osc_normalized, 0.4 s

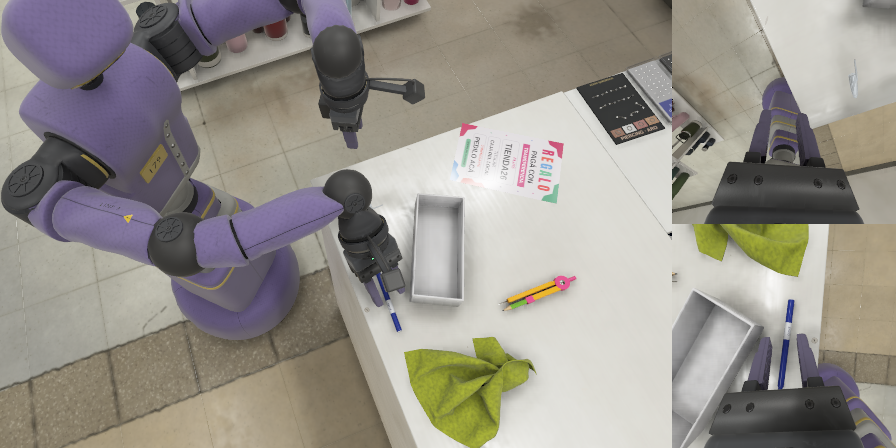R 555 -68 28, 49 -35 -80, -57 -82 0, 28. L 409 143 78, 9 5 -99, 22 -97 -3, 28. Camera 589 -245 693, -21 34 -92, 91 42 -5

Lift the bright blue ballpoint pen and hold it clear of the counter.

[-0.006, 0.002, -0.057, 0.000, 0.000, 0.000, 0.18, 0.000, 0.000, 0.000, 0.000, 0.000, 0.000, 0.18]
